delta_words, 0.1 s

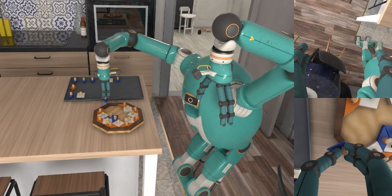R -192 617 1144, 2 100 -4, 33 -5 -94, 3, tips 0 -11 146, 12 10 147, -12 9 147. L 207 381 652, 0 100 0, -34 0 94, 126, tips 0 75 145, 12 -74 147, -12 -74 147. Base. Camera 702, 2 48 88, 100 -3 0

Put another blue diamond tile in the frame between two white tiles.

R right 31 near 40 ccw 3 close 3t500503499i500498500m500498499 L right 0 tipaway 0 B500500500
